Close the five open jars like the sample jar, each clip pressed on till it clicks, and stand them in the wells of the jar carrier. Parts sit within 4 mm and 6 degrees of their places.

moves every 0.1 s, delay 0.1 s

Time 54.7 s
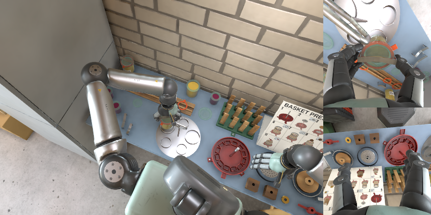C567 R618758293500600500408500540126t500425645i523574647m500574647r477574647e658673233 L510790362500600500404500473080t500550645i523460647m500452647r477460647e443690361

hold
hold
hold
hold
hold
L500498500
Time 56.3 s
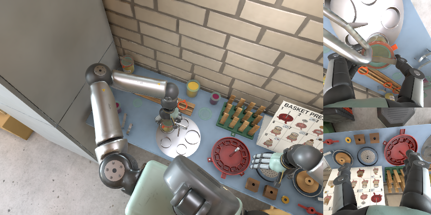C567 R618758293500600500408500540126t500425645i523574647m500574647r477574647e658673233 L511797361500600500404500472080t500550645i523460647m500452647r477460647e445694363

L500503499
hold
hold
L499500499t500493500i500502500m500507500r500502500
Lt500501500i500501500m500501500r500500501
Li500499500m500499500r500499500
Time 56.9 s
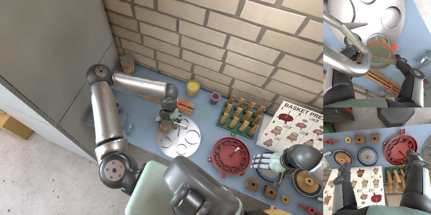C567 R618758293500600500408500540126t500425645i523574647m500574647r477574647e658673233 L511798361500600500404500472080t500550645i523460647m500452647r477460647e445696363

Lm500499500r500499500
Lt500500501i500498500m500499500r500499499
Lt500501500i500498500m500498500r500498500
Lt500504500i500494500m500495500r500495500
Lt500508499i500488500m500492500r500488500
Lt500506500i500488500r500488500
Lt500503500m500497500
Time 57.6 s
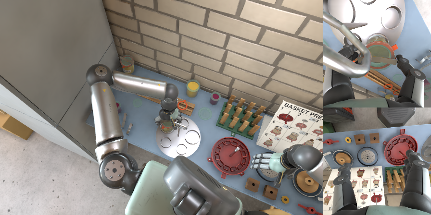C567 R618758293500600500408500540126t500425645i523574647m500574647r477574647e658673233 L511798361500600500404500472094t500556645i523451647m500445647r477452647e445696363

Lt500499500
Lm500502500
L500496499
L500489499
L498480501500503500500
L494474504500509500500
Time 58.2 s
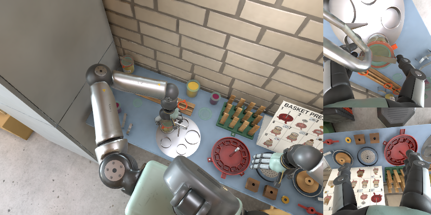C567 R618758293500600500408500540126t500425645i523574647m500574647r477574647e658673233 L512797361500600500404500472094t500556645i523446647m500445647r477446647e445695363

L489475509500513500500e487485494
L484482513500516500500e484488493
L481490517500518500500e483494493
L481497517499519500500e485498494
L483500517500518500500
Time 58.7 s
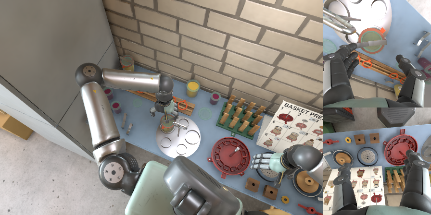C567 R618758293500600500408500540126t500425645i523574647m500574647r477574647e658673233 L506786366500600500400500494094t500556645i523446647m500445647r477446647e437689359

L484502516500518500500
L486503515500518500500
L487503515500518500500
L488504515500519500500
L489505515501518500500
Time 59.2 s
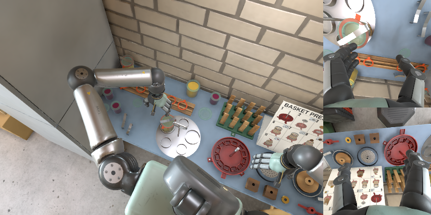C567 R618758293500600500408500540126t500425645i523574647m500574647r477574647e658673233 L497787376500600499405500531094t500556645i523446647m500445647r477446647e431689357

L490505515501518500500
L491504514500518500500
L490505514500519500500e501498500
L490505514501518500500
L491504514501518500500
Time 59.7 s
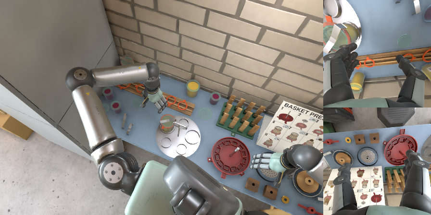C567 R618758293500600500408500540126t500425645i523574647m500574647r477574647e658673233 L491791384500600499422500562094t500556645i523446647m500445647r477446647e430690356

L492505514500518500500
L491506514500519500500
L491506514500519500500
L492505515500518500500
L492505515501518500500e501506502
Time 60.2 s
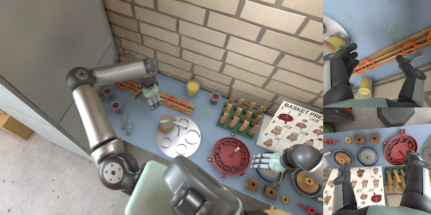C567 R618758293500600500408500540126t500425645i523574647m500574647r477574647e658673233 L486794392500600500448500585094t500556645i523446647m500445647r477446647e430691356

L491506514501518500500e501508502
L490507514500518500500
L491506515500518500500
L491506516500518500500e503509503
L491506516500518500500
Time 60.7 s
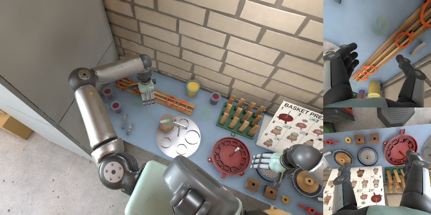C567 R618758293500600500408500540126t500425645i523574647m500574647r477574647e658673233 L481797401500600500480500598094t500556645i523446647m500445647r477446647e431693357

L490507517500518499500
L490507518501519499500
L489508519501519500500e507509504
L489508521501518500500e509513505
L487509523500518500500e512513506
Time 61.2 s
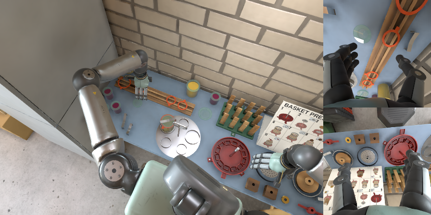C567 R618758293500600500408500540126t500425645i523574647m500574647r477574647e658673233 L476802411500600500514500599094t500556645i523446647m500445647r477446647e434697359

L488508521500515500500e512511506
L490507516501511500500
L494504510501507500500
L498501504
L499499500
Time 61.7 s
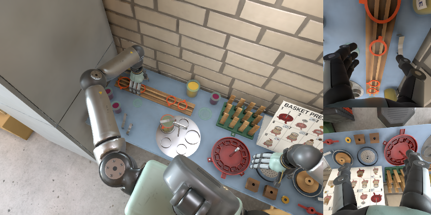C567 R618758293500600500408500540126t500425645i523574647m500574647r477574647e658672233 L470806420500600500537500593094t500556645i523446647m500445647r477446647e438702361

hold
hold
L501507498t500497500i500503500m500503500r500502500
L501516498t500493500i500506500m500506500r500506500
L501520498t500490500i500510500m500509500r500509500
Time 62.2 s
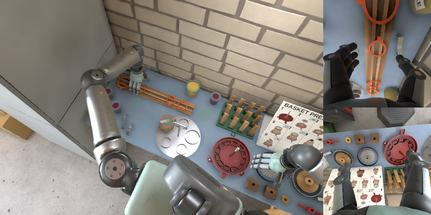C567 R618758293500600500408500540126t500425645i523574647m500574647r477574647e658672233 L470807421500600500538500592093t500556645i523446647m500445647r477446647e439702362

L500520498t500495501i500499500m500499500r500499500
L500516499i500501500m500501500r500500499
L500510499t500504500i500501500m500501500r500501500
L500504499t500501500i500504500m500504500r500504500
Lt500497499i500504500m500504500r500505500
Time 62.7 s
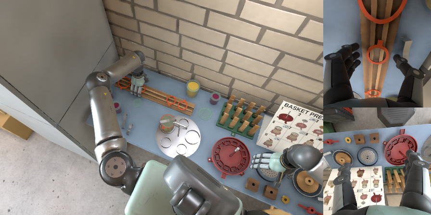C567 R618758293500600500408500540126t500425645i523574647m500574647r477574647e658672233 L471817421500600500538500592082t500550646i523451647m500450647r477451647e441708363

Lt500495500i500505500m500504500r500505500
Lm500504500
Lt500497500i500502500
Lt500497500
Lt500500499i500501500r500501500
hold
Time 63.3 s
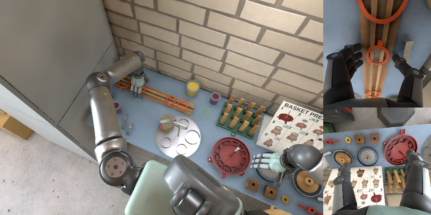C567 R618758293500600500408500540126t500425645i523574647m500574647r477574647e658672233 L471817421500600500538500592073t500547645i523457647m500456647r477457647e441708362

Lt500499500i500502500m500502500r500502500
Lt500496500i500505500m500505500r500506500
Lt500492501i500509500m500509500r500509500
Lt500489500i500505500m500510500r500505500
Lt500490500i500505500m500505500r500505500
Lt500495500i500504500m500505500r500505500
Lt500499500i500501500m500501500r500501500
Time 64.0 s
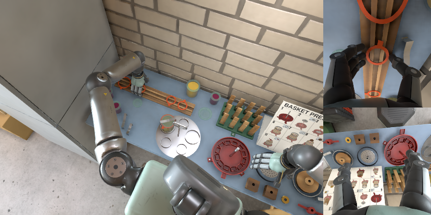C567 R618758293500600500408500540126t500425645i523574647m500574647r477574647e658672233 L471817421500600500538500592054t500537645i523464647m500465647r477464647e441708362

Lm500502500
Lt500498500i500501500m500503500r500501500
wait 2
L500497499
L500492499t500498499i500502499
L498485497m500502499
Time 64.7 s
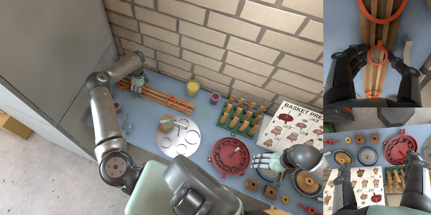C567 R618758293500600500408500540126t500425645i523574647m500574647r477574647e658672233 L471817421500600500538500592050t500536645i523467647m500468647r477467647e441708362

L496478494500499500500r500501500
L493474490500497500500
L487471484500494500500t500499500
L485471480500492500500m500501500
L485474480500493500500
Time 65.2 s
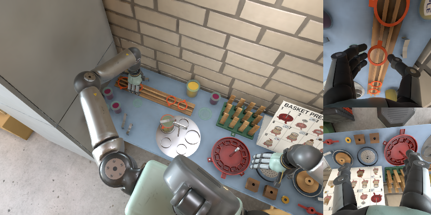C567 R618758293500600500408500540126t500425645i523574647m500574647r477574647e658672233 L467804416500600500532500595048t500534644i523468646m500469646r477468647e433702359

L488480483499495500500t500499500
L491486488499496500500
L494491492
L497495495t500499500
hold
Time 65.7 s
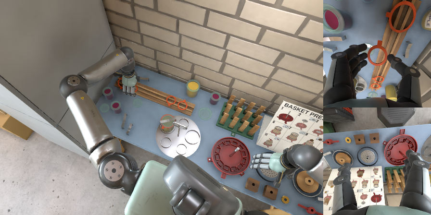C567 R618758293500600500408500540126t500425645i523574647m500574647r477574647e658672233 L462796409500600500525500597047t500534645i523468646m500469646r477468647e422698353

hold
hold
B497497508
B492491525
B487485542
B484483550
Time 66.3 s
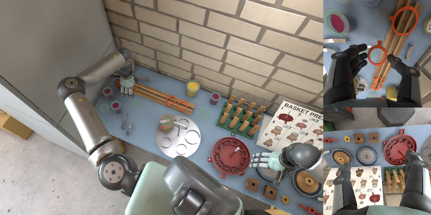C567 R617758294500600500408500538126t500425645i523574647m500574647r477574647e659672236 L459796407500600499524501597047t500534645i523468646m500469646r477468647e419698348

B484484549
B488488536
B495494518
Lt500499500
hold
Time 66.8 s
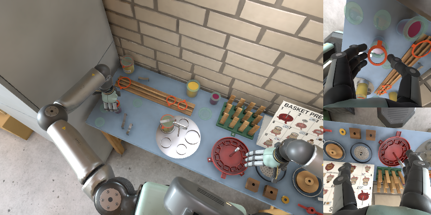C567 R612757298500600500403500523126t500425645i523574647m500574647r477574647e662672248 L438795385500600500508500600047t500534645i523468646m500469646r477468647e409698324

hold
hold
hold
hold
hold
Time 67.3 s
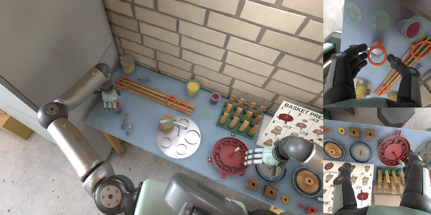C567 R612757300500600500403500523126t500425645i523574647m500574647r477574647e662672248 L438796386500600500508500600047t500534645i523468646m500469646r477468647e409698324

hold
hold
L500503499
L499507499500499500500
L499510499
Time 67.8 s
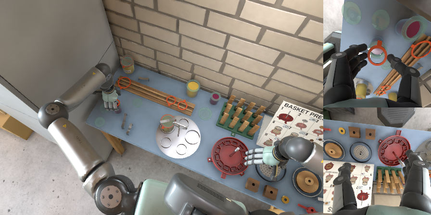C567 R612758300500600500403500523126t500425645i523574647m500574647r477574647e662672248 L438797387500600500508500600047t500534645i523468646m500469646r477468647e409698324

L500511499
L500508500
L500505500
hold
L500500498
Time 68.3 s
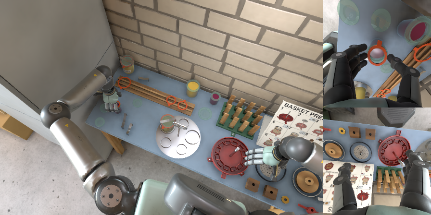C567 R612758300500600500403500523126t500425645i523574647m500574647r477574647e662672248 L438802387500600499507501600047t500534645i523468646m500469646r477468647e410700325

hold
hold
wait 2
Lt500501500m500499500
Li500499500r500499500
Lt500502500i500498500m500498500r500498500
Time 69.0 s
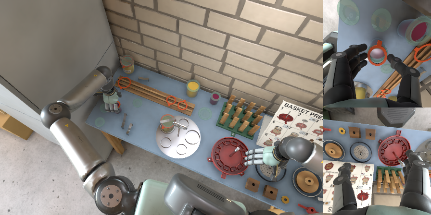C567 R612758300500600500403500523126t500425645i523574647m500574647r477574647e662672248 L438802387500600499507501600047t500534645i523468646m500469646r477468647e410700325

Lt500502500m500498500
Lt500504500i500496500m500497500r500496500
Lt500507500i500493500m500493500r500493500
Lt500509500i500491500m500491500r500491500
Lt500507500
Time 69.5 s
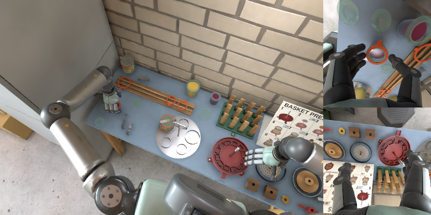C567 R612758300500600500403500523126t500425645i523574647m500574647r477574647e662672248 L438802387500600500507500600057t500538645i523463646m500464646r477463647e410701325

hold
hold
L501498499
L501494499
L500490499i500499501
L500487499
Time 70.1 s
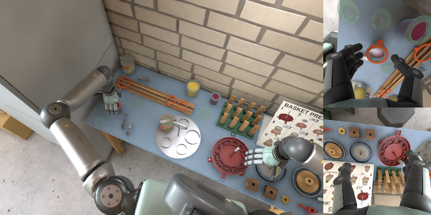C567 R612758300500600500403500523126t500425645i523574647m500574647r477574647e662672248 L438801387500600500507500600068t500544645i523458646m500458646r477457647e410700325

L500487499
L500490499
hold
hold
hold
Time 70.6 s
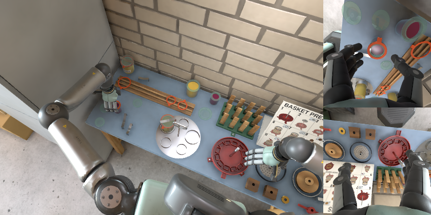C567 R612758300500600500403500523126t500425645i523574647m500574647r477574647e662672248 L438796387500600500507500600068t500544645i523457647m500458646r477457647e409698324

L494499494t500502501i500499500m500498501r500499500
L488498489
L481496483501495500500m500498500
L476496480501489500500
L475497479500485500500
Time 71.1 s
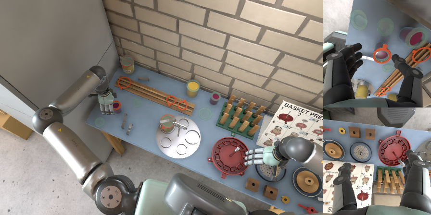C567 R612758300500600500403500523126t500425645i523574647m500574647r477574647e662672248 L434796383500600500504500600072t500546645i523456647m500456647r477457647e404699320

L478499481500483500500
L480501483500482500500
L481503484499481500500
L482506484499482500500
L483510485500482500500
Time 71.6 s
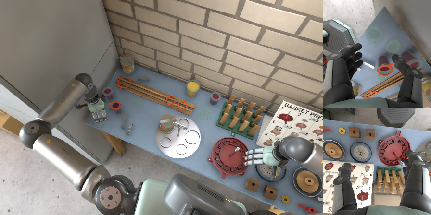C567 R612758300500600500403500523126t500425645i523574647m500574647r477574647e662672248 L421797372501600500469500595072t500546645i523456647m500456647r477457647e395702308

L486517487500482501500
L489521490500483501500
L494521494500487500500
L498517497500491500500
L500508499
